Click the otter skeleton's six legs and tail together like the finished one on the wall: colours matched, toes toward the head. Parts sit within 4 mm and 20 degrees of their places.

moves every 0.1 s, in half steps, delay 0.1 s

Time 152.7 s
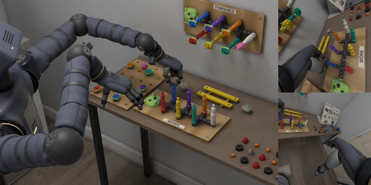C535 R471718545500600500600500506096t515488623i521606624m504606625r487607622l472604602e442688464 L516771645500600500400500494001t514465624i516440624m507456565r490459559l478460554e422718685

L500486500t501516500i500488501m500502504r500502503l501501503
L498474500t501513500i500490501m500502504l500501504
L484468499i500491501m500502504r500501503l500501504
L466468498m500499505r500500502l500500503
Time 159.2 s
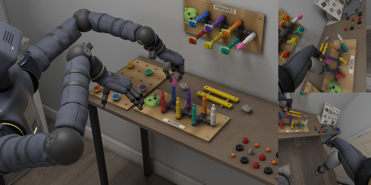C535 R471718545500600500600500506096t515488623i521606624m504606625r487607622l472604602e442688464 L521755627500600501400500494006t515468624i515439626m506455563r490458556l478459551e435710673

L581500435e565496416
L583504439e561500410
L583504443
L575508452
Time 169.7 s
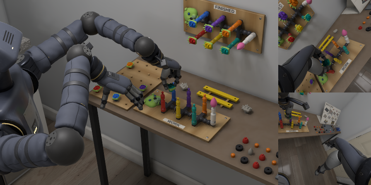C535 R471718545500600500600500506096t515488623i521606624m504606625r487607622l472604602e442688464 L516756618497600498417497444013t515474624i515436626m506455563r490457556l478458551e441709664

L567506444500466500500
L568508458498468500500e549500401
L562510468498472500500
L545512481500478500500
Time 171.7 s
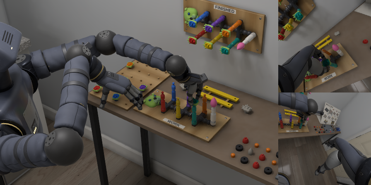C535 R470718545500600500600500506096t515488623i521606624m504606625r487607622l472604602e442688464 L535764607498600495439495421013t515474625i515436625m506455563r490457556l478458551e455714637

L502518502
hold
hold
L500510502
L500506500500500500500t502485496i502513496
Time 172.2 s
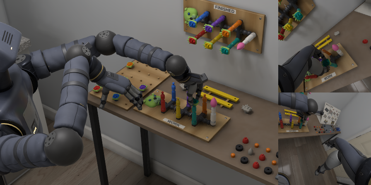C535 R470718545500600500600500506096t515488623i521606624m504606625r487607622l472604602e442688464 L535764607497600495439494421013t515474625i515436625m506455563r490457556l478458551e455714637

L502504500t501495499i501505499
L500502500t500501500i500499500
L500500500t500502500i500498500
Lt500503500i500497500
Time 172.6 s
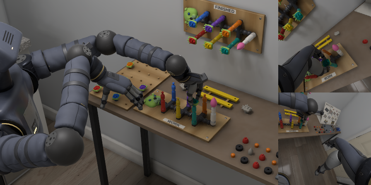C535 R471718545500600500600500506096t515488623i521606624m504606625r487607622l472604602e442688464 L535764607497600495439494421016t515476625i515434625m506455563r490457556l478458551e455714637

L500498500t500504500i500496500
L500496500t500509500i500490500m500501505r500502504l501502502
L498486500t500506500m500502507r500501504l500501503
L496476504t500503500m500501509r500502507l500501504
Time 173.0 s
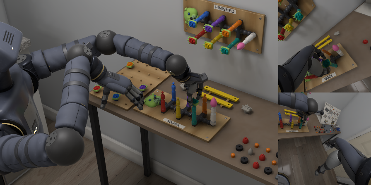C535 R471718545500600500600500506096t515488623i521606624m504606625r487607622l472604602e442688464 L535763607497600495439494421027t515483625i515426625m506457567r490459559l478459553e455714637

L483476519500506500500m500500506l500501503
L466480536500514500500m500499504r500500504l501503504
L451486555502518498500r500500502l501502503e461480590
L442490567502522498500m500500502r500500502l501500504
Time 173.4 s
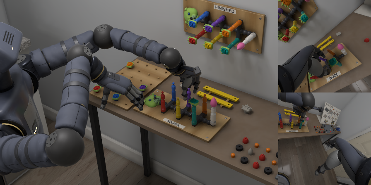C535 R471718545500600500600500506096t515488623i521606624m504606625r487607622l472604602e442688464 L530759612498600496433495426028t515483625i515424625m506456573r490459564l479461557e452711645

L436494574500524500500m500500501l500500502
L434496578500524502500r500500502l500500501
L436498582500524500500
L441498583500524500500e417504589
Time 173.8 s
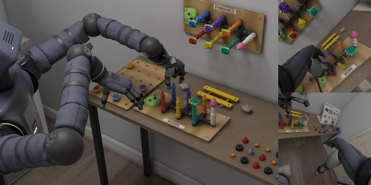C535 R471718545500600500600500506096t515488623i521606624m504606625r487607622l472604602e442688464 L516758629497600497421496439028t515483625i515424625m506456574r490460566l479461559e439710667

L443498585500524500500
L445500585502526500500
L449500587502524500500
L451500589500524500500
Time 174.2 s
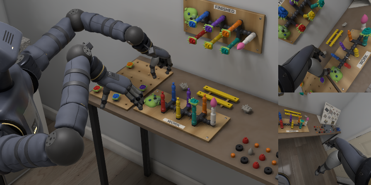C535 R471718545500600500600500506096t515488623i521606624m504606625r487607622l472604602e442688464 L502758650498600498410497456028t515483625i515424625m506456574r490459566l479461559e415714689

L451500591500524500500
L451500591500524500500
L453500591500524500500
L453500591502524500500
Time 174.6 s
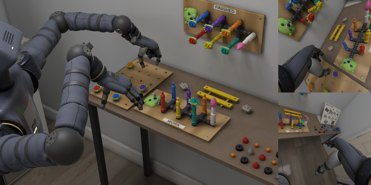C535 R471718545500600500600500506096t515488623i521606624m504606625r487607622l472604602e442688464 L491758670498600498404497474028t515483625i515424625m506456574r490459566l479461559e395721697

L455500593502524498500
L455498593500526498500
L455502593500526500500
L457508593502524500500
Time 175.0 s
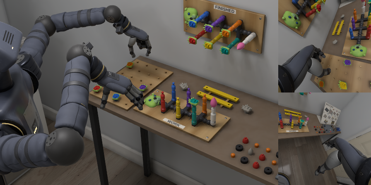C535 R471718545500600500600500506096t515488623i521606624m504606625r487607622l472604602e442688464 L481758690498600499400498493028t515483625i515424625m506456574r490459566l479461559e380726700

L459516590502524500500
L459526588502524498500
L463542582500524498500
L466556572500524500500
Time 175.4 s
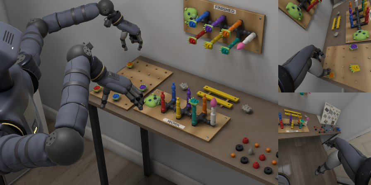C535 R471718545500600500600500506096t515488623i521606624m504606625r487607622l472604602e442688464 L472764710499600499401499510028t515483625i515424625m506456574r490459566l479461559e372728700

L477564553502524500500
L486566533502520498500
L493558514502514500500
L496544506502510500500
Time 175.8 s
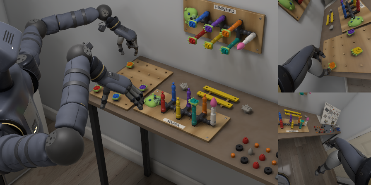C535 R471718545500600500600500506096t515488623i521606624m504606625r487607622l472604602e442688464 L468778718500600500403500525028t515483625i515424625m506456574r490459566l479461559e372728700

L500524500
L500508498500502500500
hold
hold
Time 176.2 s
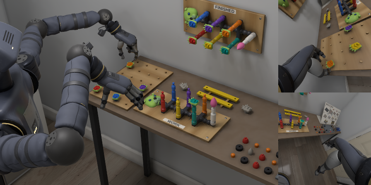C535 R471718545500600500600500506096t515488623i521606624m504606625r487607622l472604602e442688464 L468781718500600500404500528028t515483625i515424625m506456574r490459566l479461559e372729700

L500516500
L500532500500502500500
L500536500
L500532500t500495500i500504500
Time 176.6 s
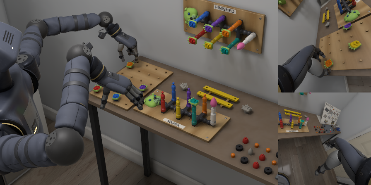C535 R471718545500600500600500506096t515488623i521606624m504606625r487607622l472604602e442688464 L468786718500600500404500528028t515483625i515424625m506456574r490459566l479461559e373729700

L500522500t500494500i500505500
L500510500
L500504500t500495500i500505500
Lt500495500i500505500
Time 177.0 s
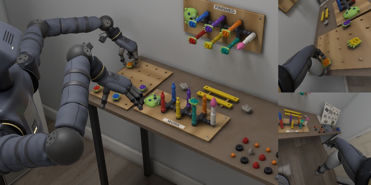C535 R471718545500600500600500506096t515488623i521606624m504606625r487607622l472604602e442688464 L468790718500600500404500528020t515478625i515428625m506456574r490459566l479461559e373729700

Li500505500
Lt500495500i500505500
Lt500499500i500501500
L500496500t501492498i501507498m500500499r500500499
L500486500t501486496i502513496m500500497r500500497l501499498
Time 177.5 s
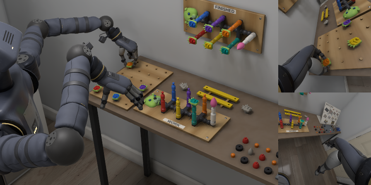C535 R471718545500600500600500506096t515488623i521606624m504606625r487607622l472604602e442688464 L468790718500600500404500528015t515474625i515432626m506456574r490459566l479461559e373729700

L500472498500498500500t501482495i502517495
L500452496500494500500m500500497r500500497l501500497
L502436494500488500500i502517495m500500497r500500497l500500497
L507420482498482500500t502483495m500500497
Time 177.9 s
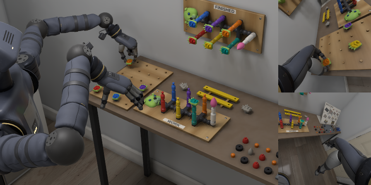C535 R471718545500600500600500506096t515488623i521606624m504606625r487607622l472604602e442688464 L468782718500600500403500525012t515472624i515434625m506456571r491459563l479461557e371728700

L512412467498478502500m500500497r499500497l500500498
L521416447500476502500i502516496m500500497r499500497l500499498
L530426428500474502500
L535446416500474502500m500500497r500499497l500499498
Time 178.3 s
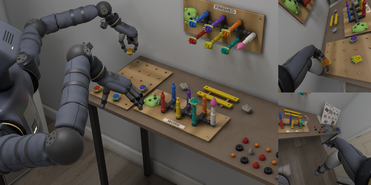C535 R471718545500600500600500506096t515488623i521606624m504606625r487607622l472604602e442688464 L472764709499600500400499508012t515472624i515434625m507456567r490460559l479460554e372727700

L541462408500476502500
L543478401500476500500
L544488399498476500500i503516495m500499498r500499499l500499499
L545496401498476502500e566484492
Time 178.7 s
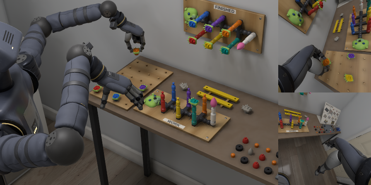C535 R471718545500600500600500506096t515488623i521606624m504606625r487607622l472604602e442688464 L480756691499600500400499492012t515472624i515434625m507456565r490459557l479459552e379726700

L547500401498476502500e575478488
L549500401500474500500t501483495r500499499
L551500403500474500500
L553500403498476502500
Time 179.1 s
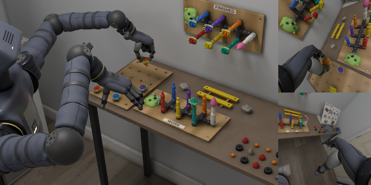C535 R471718545500600500600500506096t515488623i521606624m504606625r487607622l472604602e442688464 L490756670498600500404498474013t515472624i516434625m507455563r490458557l478459551e395722697

L553500405498476502500
L555500407500474500500e597476448
L559500409500474500500e599474436
L561500408500476500500
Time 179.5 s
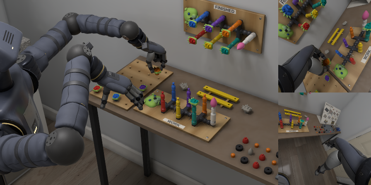C535 R471718545500600500600500506096t515488623i521606624m504606625r487607622l472604602e442688464 L503756646497600499411497454013t515472624i516434625m507455563r490457556l478459551e423716684

L563502410498476500500
L570502420498476500500
L578502432500476502500
L591504449500476500500e572494396
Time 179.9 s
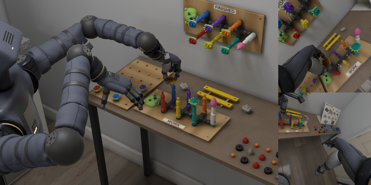C535 R471718545500600500600500506096t515488623i521606624m504606625r487607622l472604602e442688464 L519756628497600497422496438013t515472624i516434625m507455563r490457556l478459551e442715665

L598506468500476500500e560494392
L593506485500478500500
L582508493500480498500
L558516499500486498500
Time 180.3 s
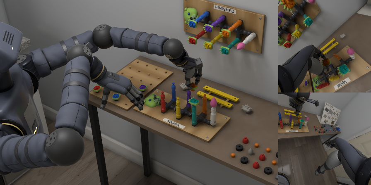C535 R471718545500600500600500506096t515488623i521606624m504606625r487607622l472604602e442688464 L537757621496600497432495426013t515472624i516434625m507455563r490457556l478459551e452714647

L534520502500490498500
L516514505
L506504504
hold
